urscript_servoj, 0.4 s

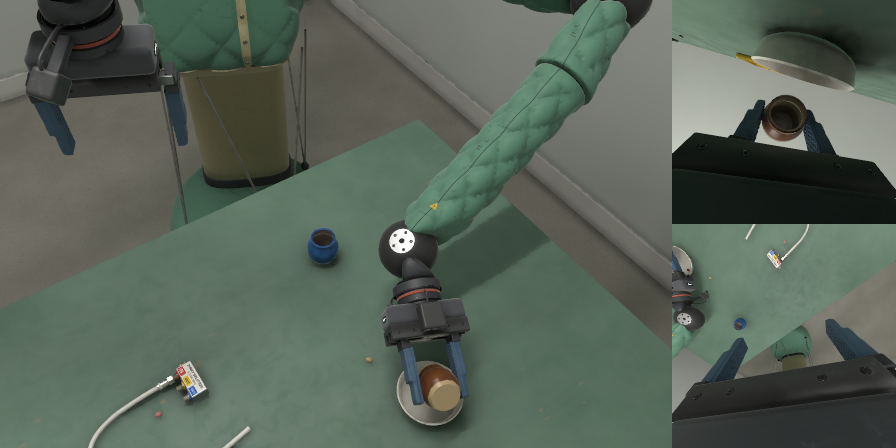R joints 117 34 -94 99 -67 97 -114, 736 -78 383, 0 0 -100, 0 -100 0, 110. L joints 99 47 -123 106 -2 -55 -63, 945 269 72, 97 2 -25, -4 100 -8, 52. Torso joints 561. Camera 1226 75 817, -61 10 -78, 14 99 2
servoj([2.0402, 0.5962, -1.6412, 1.7323, -1.1640, 1.6967, -1.9931]) # right
rq_move(0) # right
servoj([1.7340, 0.8236, -2.1400, 1.8451, -0.0331, -0.9676, -1.0937]) # left
rq_move(134) # left
set_torso([0.561])

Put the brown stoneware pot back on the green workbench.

servoj([1.8019, 0.8355, -2.0997, 1.8912, 0.3237, -0.9533, -1.1112]) # left
rq_move(157) # left
